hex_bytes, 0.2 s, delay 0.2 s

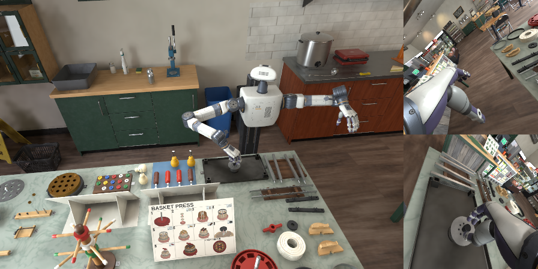R 192 1186 1200, 6 100 -3, 91 -6 -41, 28, tips 15 27 125, 21 70 127, 3 69 127, -10 40 66, -21 39 60. L 855 922 1212, 5 97 -26, -17 26 95, 96, tips 15 12 123, 21 -106 124, 4 -106 125, -13 -107 122, -28 -104 102. Base. Camera 1274, -2 62 78, 100 3 0

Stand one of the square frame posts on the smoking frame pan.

8BAA128088398FE74C9E18008008008008008008008008008008008008008008007E0806808800800800000800800800800800800800800800800800800800800800800800800
